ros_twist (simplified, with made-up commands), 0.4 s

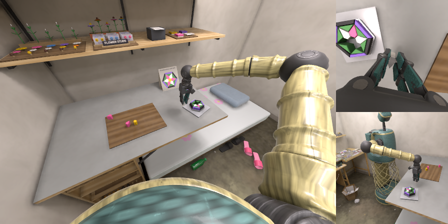R 785 -260 109, 0 0 -100, -13 99 0, 18. Base. Head -10 44. Camera 131 -16 654, 71 -13 -70, -18 -98 0

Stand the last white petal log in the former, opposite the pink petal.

twist: {linear: {x: 0.050, y: -0.225, z: 0.004}, angular: {x: 0.00, y: -0.01, z: -0.13}}
gripper: {position: 0.013}
cmd_vel: {linear: {x: 0.000, y: 0.000}, angular: {z: 0.000}}
head: {pan: 0.00, tilt: 0.00}
